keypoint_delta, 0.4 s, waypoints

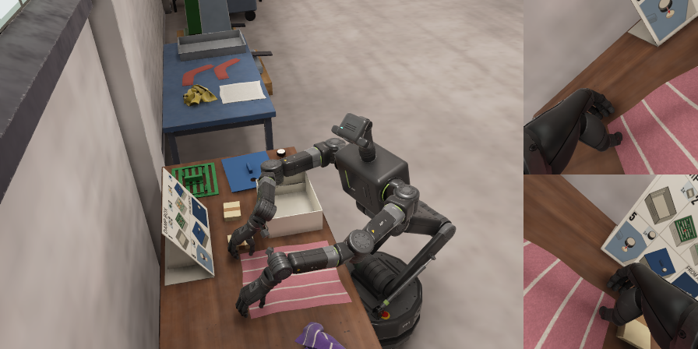R -171 1327 1328, 1 100 0, -99 1 -16, 40, tips 15 19 124, 21 74 126, 4 74 125, -12 75 122, -27 77 109. L -130 1326 1069, 0 100 0, 99 0 16, 40, tips 15 -19 125, 21 -74 125, 4 -74 125, -12 -75 122, -27 -77 109. Base. Camera 1356, -4 58 81, 100 7 0

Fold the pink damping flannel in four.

R500514501494501498503501501t500500500i500500500r500500500l500500500 L501514500503500500494500499t500500500i500500500m500500500r500500500l500500500 B500500500
